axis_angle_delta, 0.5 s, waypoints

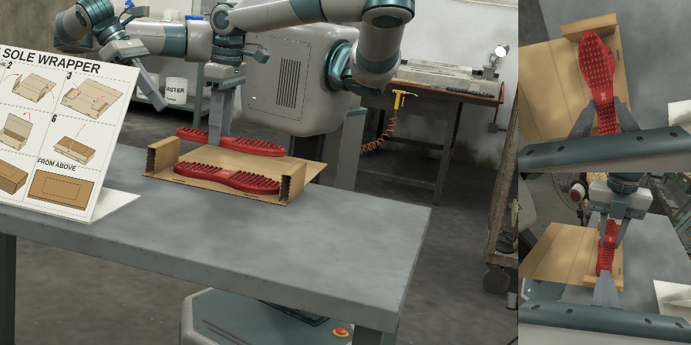R 527 -26 969, -24 65 -72, 94 35 0, 0. L 481 118 920, 0 0 -100, 95 31 0, 43. Base. Camera 1619 1090 1278, -77 -57 -27, -62 78 12

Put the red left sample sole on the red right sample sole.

right position: 0.0 0.0 0.0; gripper: 0.0
left position: 0.0 -0.1 -4.6; rotation: 0.97 0.23 0.03 0.1; gripper: 3.5
base: 0.0 0.0 0.0
